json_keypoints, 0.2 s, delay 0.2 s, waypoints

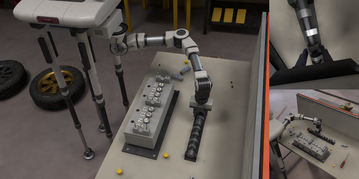R 764 -216 857, -1 0 -100, 100 1 -1, 44. Base. Camera 891 -1220 1997, -32 66 -68, 93 34 -11
{"arm": {"points": [764.8, -216.2, 976.8, 732.2, -215.9, 857.0, 796.0, -215.4, 856.6]}, "base": [0.0, 0.0, 0.000]}

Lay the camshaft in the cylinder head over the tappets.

{"arm": {"points": [764.2, -216.5, 966.9, 748.9, -216.0, 846.9, 778.7, -215.8, 846.8]}, "base": [0.4, 0.4, 0.000]}
